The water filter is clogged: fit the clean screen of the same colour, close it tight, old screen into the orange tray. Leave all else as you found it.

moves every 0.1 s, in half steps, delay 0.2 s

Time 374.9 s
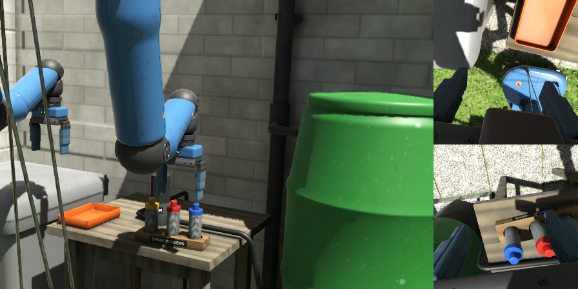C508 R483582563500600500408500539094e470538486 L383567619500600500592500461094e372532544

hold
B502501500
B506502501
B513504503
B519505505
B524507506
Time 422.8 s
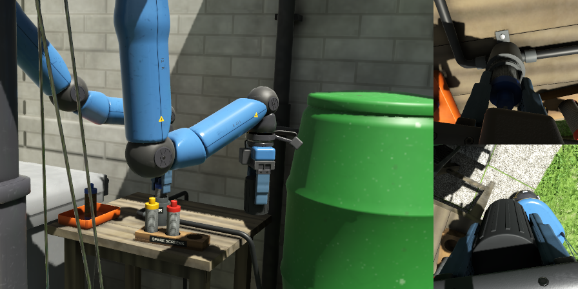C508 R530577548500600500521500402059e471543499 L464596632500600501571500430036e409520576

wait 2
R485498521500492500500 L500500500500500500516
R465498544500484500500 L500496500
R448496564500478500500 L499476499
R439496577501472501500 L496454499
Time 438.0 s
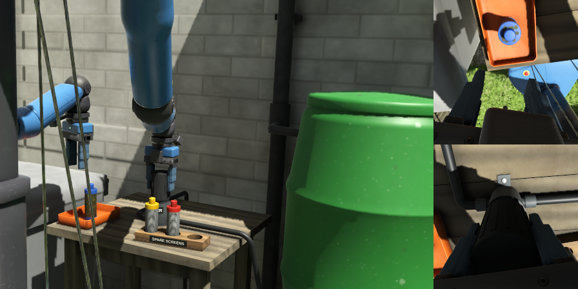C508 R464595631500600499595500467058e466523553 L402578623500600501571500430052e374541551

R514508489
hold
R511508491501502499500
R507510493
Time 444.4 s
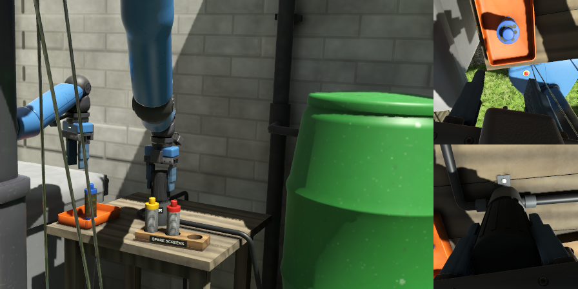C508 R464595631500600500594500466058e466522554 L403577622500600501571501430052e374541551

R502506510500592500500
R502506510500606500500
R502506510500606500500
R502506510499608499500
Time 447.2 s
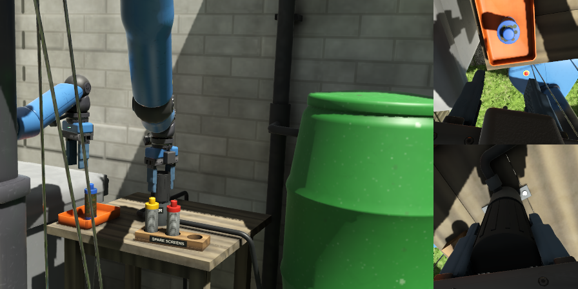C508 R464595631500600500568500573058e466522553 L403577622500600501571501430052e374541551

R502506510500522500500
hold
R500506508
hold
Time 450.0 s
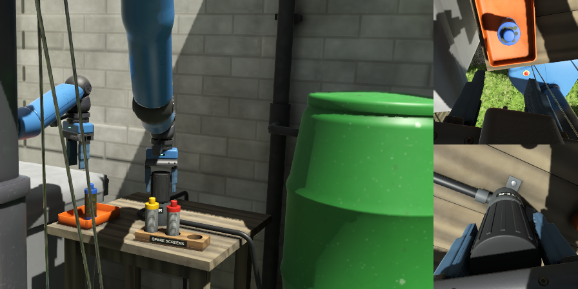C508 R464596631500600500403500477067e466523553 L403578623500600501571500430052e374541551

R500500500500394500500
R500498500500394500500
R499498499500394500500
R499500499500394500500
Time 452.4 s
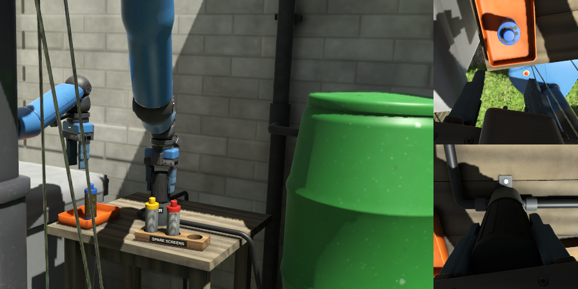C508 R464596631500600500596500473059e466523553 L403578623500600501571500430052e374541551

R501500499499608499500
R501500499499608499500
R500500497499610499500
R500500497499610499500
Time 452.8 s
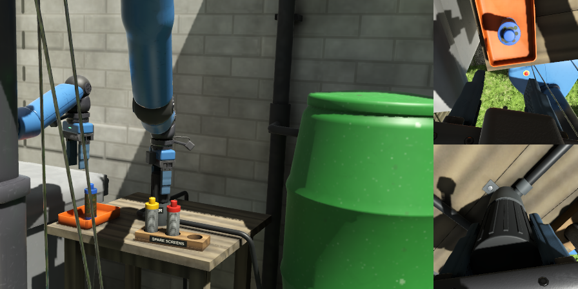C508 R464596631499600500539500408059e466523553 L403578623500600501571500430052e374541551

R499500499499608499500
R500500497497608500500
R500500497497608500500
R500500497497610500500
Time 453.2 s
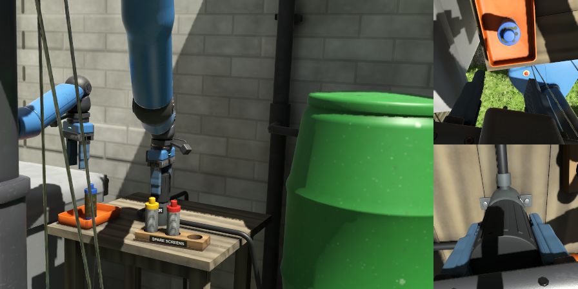C508 R464596631500600501458500409059e466523552 L403578623500600501571500430052e374541551

R499500499497610500500
R499500499497608500500
R499500499499608501500
R499500499499610501500
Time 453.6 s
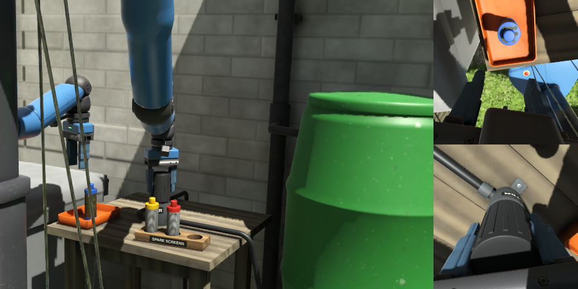C508 R464596631500600500404500471059e466523553 L403578623500600501571500430052e374541551

R500500500499608501500
R500500500499608501500
R500500500499610501500
R500500500500610500500
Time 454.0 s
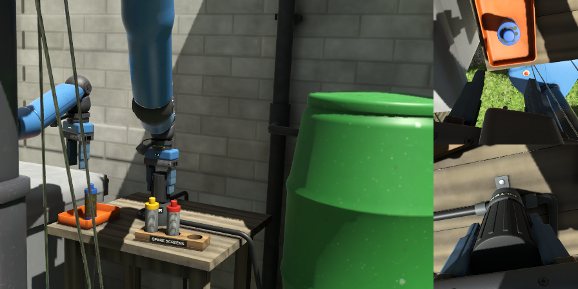C508 R464597631500600500414500551059e466523553 L403578623500600501571500430052e374541551

R500500500500608500500
R500500500500608500500
R500500500500610500500
R500500500500610500500
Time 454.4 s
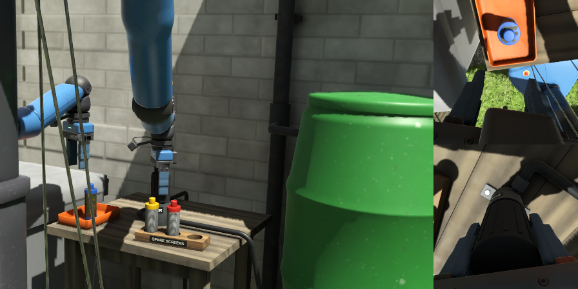C508 R464597631500600500480500598059e466523553 L403578623500600501571500430052e374541551

R500500500500608500500
R500500500500608500500
R500500500500608500500
R500500500500602500510
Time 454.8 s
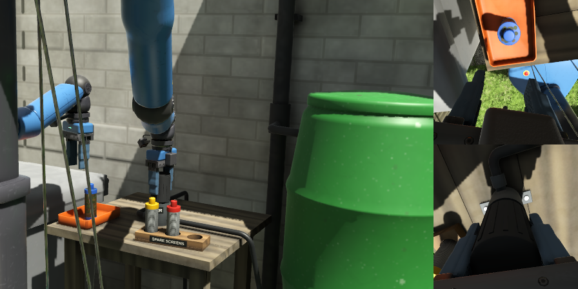C508 R464597631500600500559500581059e466523553 L403578623500600501571500430052e374541551

R501500499500564500508
hold
hold
hold
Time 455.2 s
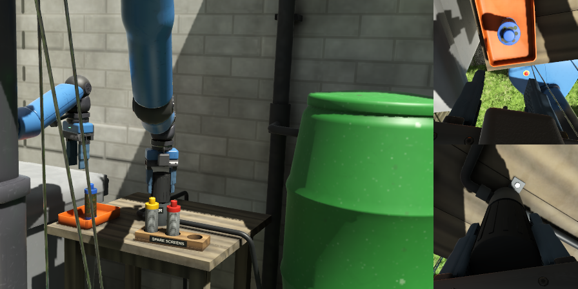C508 R464597631500600500597500525065e466523553 L403578623500600501571500430052e374541551

hold
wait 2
R499498499500454500500
R499498499500408500500
R500500500500394500500
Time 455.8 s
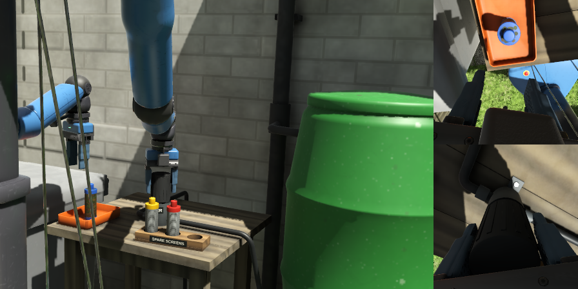C508 R464597631500600500597500524067e466523553 L403578623500600501571500430052e374541551

R500500500500392500500
R500500500500392500500
R500500500500392500500
R500500500500390500500
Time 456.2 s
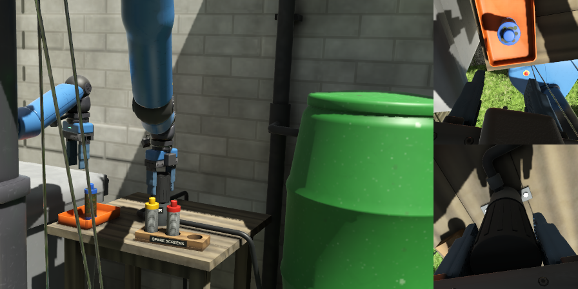C508 R464597631500600500554500584067e466523553 L403578623500600501571500430052e374541551

R500498500499390501500
R500498500499392501500
R500498500500392500500
R499500499500392500500
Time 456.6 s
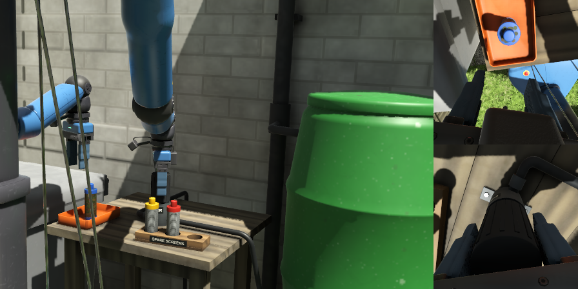C508 R464597631500600499473501596067e466523553 L403578623500600501571500430052e374541551

R499500499501392501500
R500500500501390501500
R501500499500390500500
R500500500500392500500
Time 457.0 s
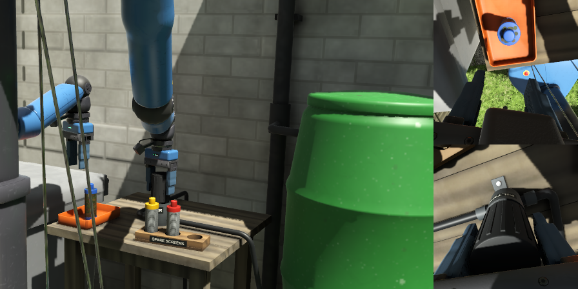C508 R464597631500600499416500554067e466523553 L403578623500600501571500430052e374541551

R500498500500392500500
R500498500500392500500
R500500500500392500500
R500500500500392500500
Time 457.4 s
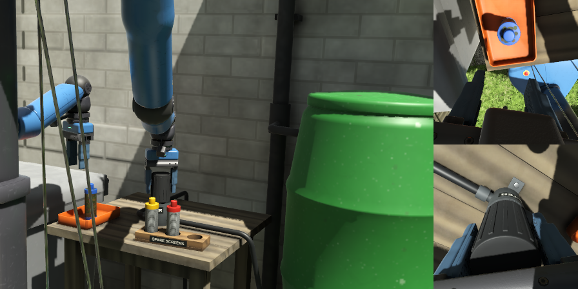C508 R464597631500600500403500474067e466523553 L403578623500600501571500430052e374541551

R500498500500392500500
R500498500500390500500
R500500500500390500500
R499500499500392500500
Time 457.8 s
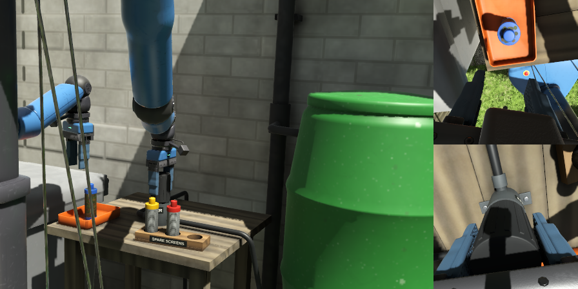C508 R464597631500600500464500407067e466523553 L403578623500600501571500430052e374541551

R499500499500392500500
R500500500500392500500
R500498500500392500500
R500498500500392503500
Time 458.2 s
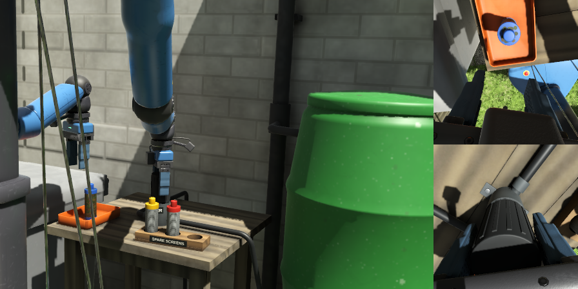C508 R464597631500600499545499411067e466523553 L403578623500600501571500430052e374541551

R501500499500398503500
R501500499500436500500
hold
hold
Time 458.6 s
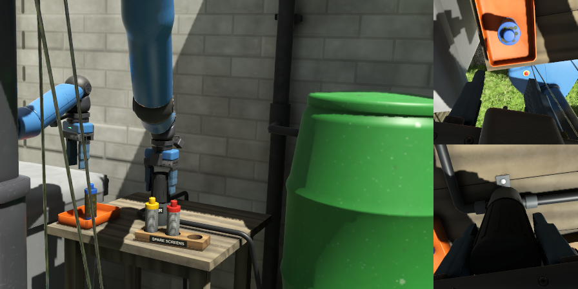C508 R464597631499600499596500472067e466523553 L403578623500600501571500430052e374541551

hold
R500498500500502500460
R500498500500502500460
R500500500500500500460
R500500500500506500500
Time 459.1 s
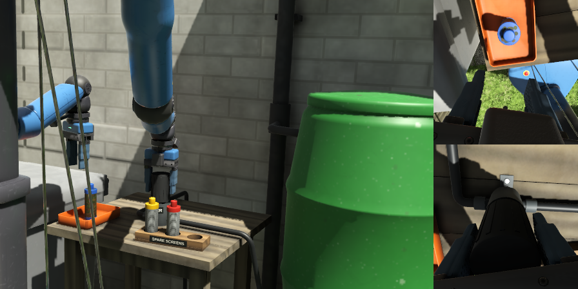C508 R464597631500600499598500480067e466523553 L403578623500600501571500430052e374541551

R500500500500546500460
R500500500500588500490
R500500500501604499490
R500500500501608499490
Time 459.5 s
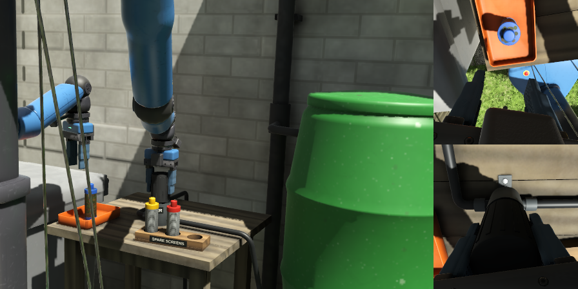C508 R464597631500600499594500465059e466522553 L403578623500600501571500430052e374541551

R500500500500610500500
R500500500499608499500
R501500499499608499500
R501500499499610499500
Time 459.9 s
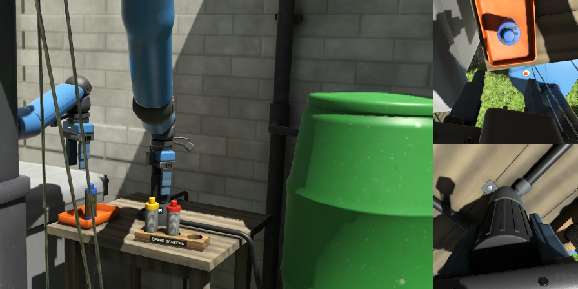C508 R464597631499600500539500408059e466523553 L403578623500600501571500430052e374541551

R501500499499610499500
R501500499499608499500
R501500499499608499500
R501500499499610499500
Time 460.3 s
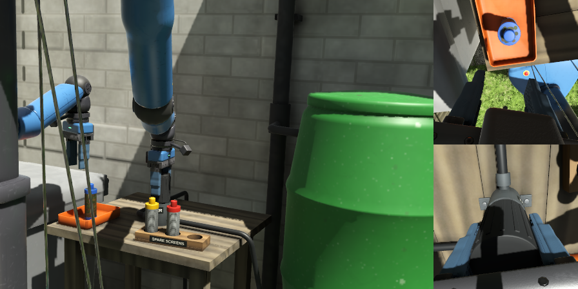C508 R464597631499600500467500405059e466523553 L403578623500600501571500430052e374541551

R500500497499608499500
R500500497497608500500
R500500497497610500500
R500500497497610500500
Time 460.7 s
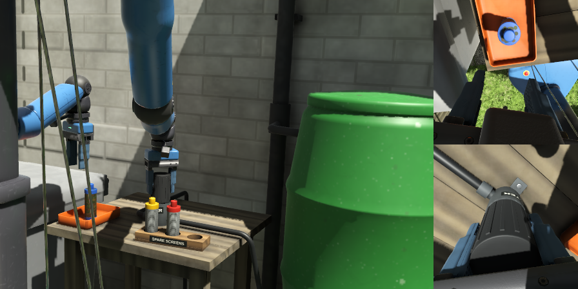C508 R464597632500600501405500470059e466523553 L403578623500600501571500430052e374541551

R500500497497608500500
R500500497497608500500
R500500497497610500500
R500500497499610501500
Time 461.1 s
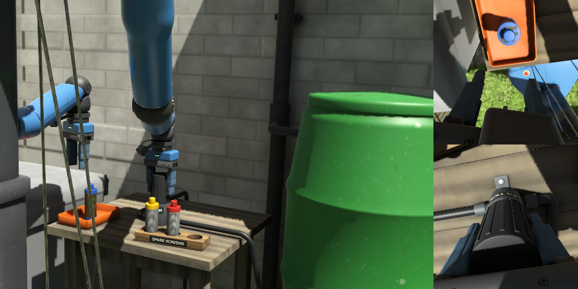C508 R464597632500600500414500551059e466523553 L403578623500600501571500430052e374541551

R499500499499608501500
R499500499499608501500
R499500499499610501500
R499500499499608501500
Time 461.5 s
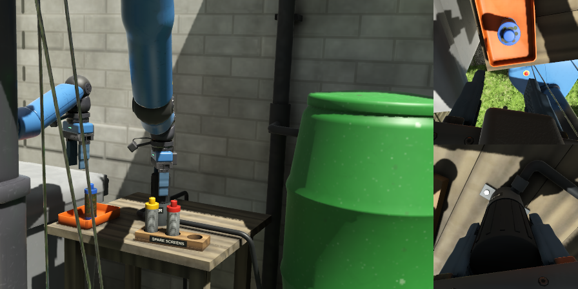C508 R464597631500600500480500598059e466523553 L403578623500600501571500430052e374541551

R499500499499608501500
R499500499499610501500
R499500499500610500500
R499500499500600500510
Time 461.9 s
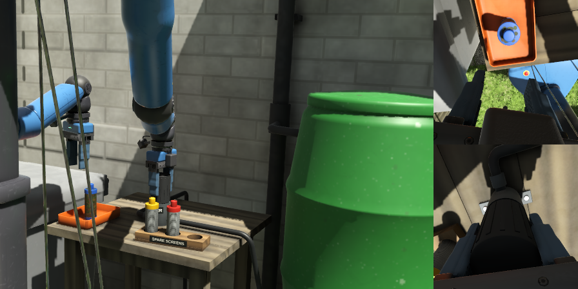C508 R464597631500600500559500581059e466523553 L403578623500600501571500430052e374541551

R500500500500562500508
R500500500500522500500
hold
R500498500
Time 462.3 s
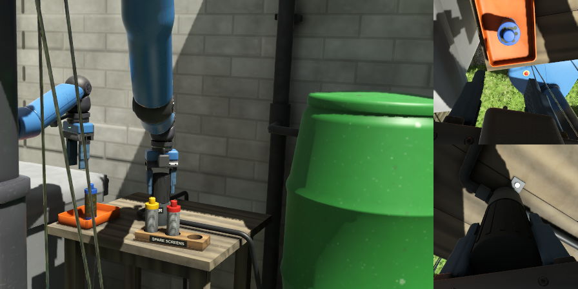C508 R464598631500600500597500525059e466523553 L403578623500600501571500430052e374541551

hold
R500500500500492500500
R500500500500460500500
R500498500500426500500
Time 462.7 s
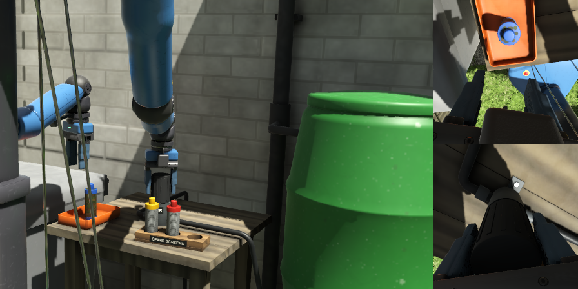C508 R464597631500600500597500523067e466523553 L403578623500600501571500430052e374541551

R500498500500412500500
R500500500499408501500
R499500499499408501500
R500498500501408501500
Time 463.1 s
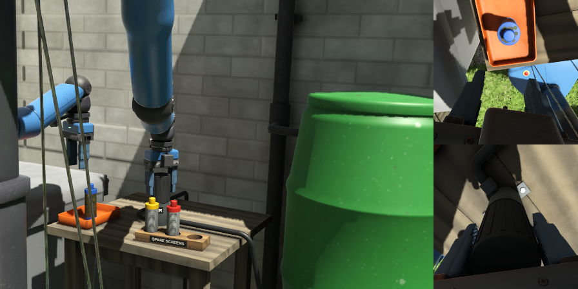C508 R464597631500600500581500558067e466522553 L403578623500600501571500430052e374541551

R500500500501408501500
R501500499500408500500
R500498500500408500500
R499500499500408500500
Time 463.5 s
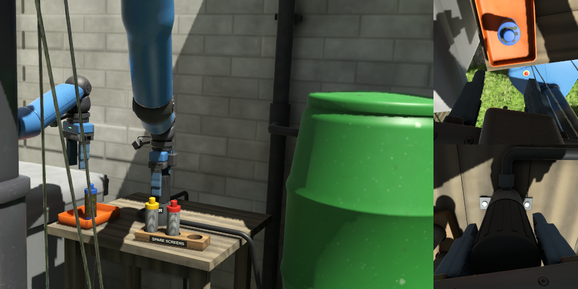C508 R464598631500600500515500599067e466523553 L403578623500600501571500430052e374541551

R500500500500408500500
R500500500500416500500
R500498500500448500500
hold
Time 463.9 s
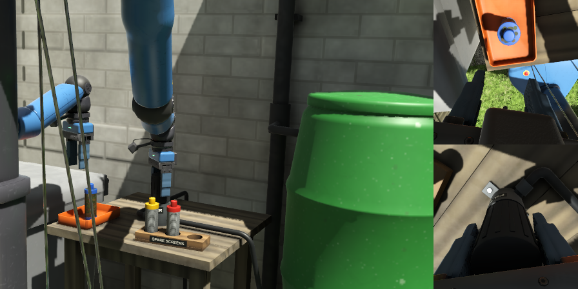C508 R464598631500600500447500585067e466523553 L403578623500600501571500430052e374541551

hold
R500500500500500500500
hold
R500500500500500500460
R500500500500502500460
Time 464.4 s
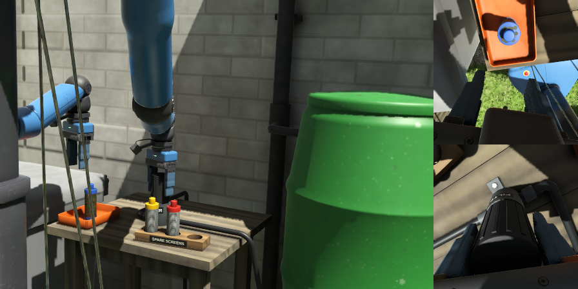C508 R464598631500600500429500570067e466523553 L403578623500600501571500430052e374541551

R500498500500502500460
hold
R499500499500506500460
R499500499500538500490
R500500500500572500490
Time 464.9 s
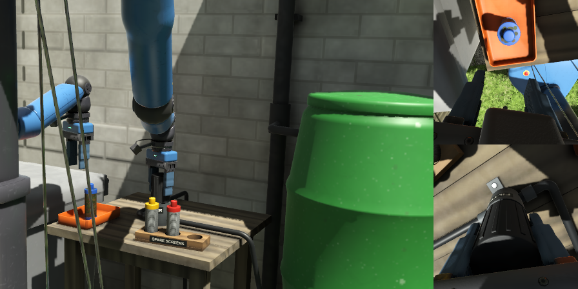C508 R464598631500600500429500571059e466522553 L403578623500600501571500430052e374541551

R500500500500586500490
R500500500500590500500
R500500500500590500500
R500500500500588500500
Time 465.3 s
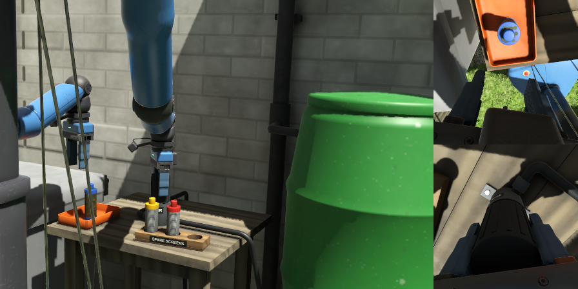C508 R464598631500600500468500595059e466522553 L403578623500600501571500430052e374541551

R500500500500576500500
R500500500500564500500
R500500500500552500500
R500500500500544500500
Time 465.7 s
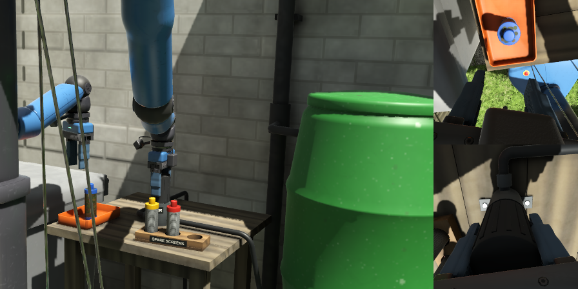C508 R464598631500600500531500595059e466522553 L403578623500600501571500430052e374541551

R500500500500530500500
R500500500500518500500
R500500500500514500500
R500500500500514500500
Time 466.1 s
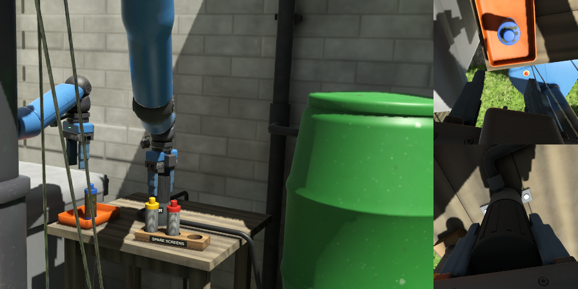C508 R464598631500600500560500580059e466522553 L403578623500600501571500430052e374541551

R500500500500514500500
R500500500500514500500
R500500500500500500500
hold
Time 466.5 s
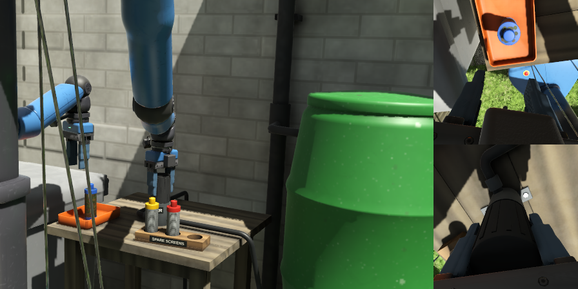C508 R464598631500600500566500575059e466523553 L403578623500600501571500430052e374541551

hold
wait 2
R500500500500506500500
R500500500500514500500
R500500500500518500500
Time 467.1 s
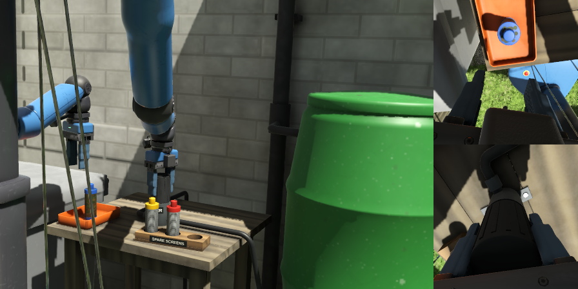C508 R464598631500600500566500575059e466523553 L403578623500600501571500430052e374541551

R500500500500522500521
hold
hold
hold
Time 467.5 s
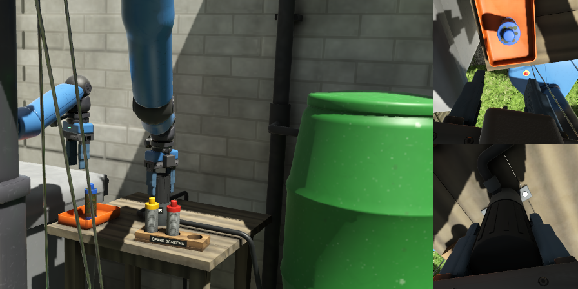C508 R464598631500600500571500571059e466523553 L403578623500600501571500430052e374541551

hold
hold
R500496500
R500478500
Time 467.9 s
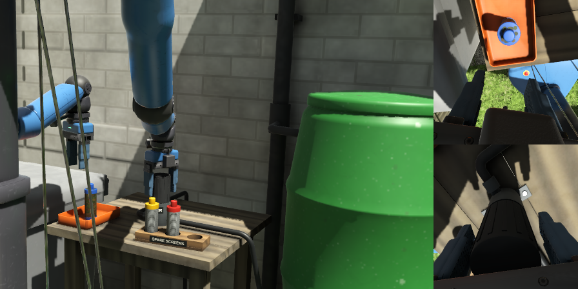C508 R464598631500600500573500568080e466523553 L403578623500600501571500430052e374541551

R499458499
R499434499
R501418496500500500514
R505420480
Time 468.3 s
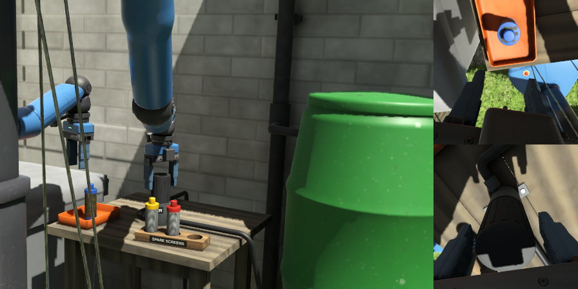C508 R464591632500600500574500567080e466523552 L403578623500600501571500430052e374541551

R511434460
R518462436497500500500
R523488419
R525500415
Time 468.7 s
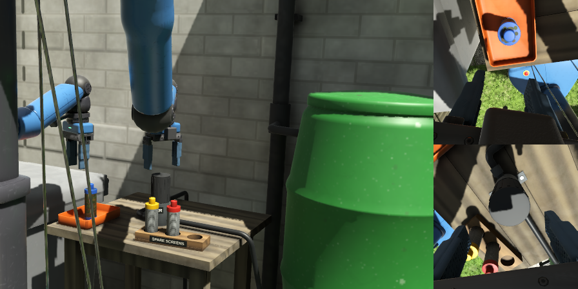C508 R465575626500600501574500567094e467527547 L403578623500600501571500430052e374541551

R522500421
R516500440
R511502463
R504502484
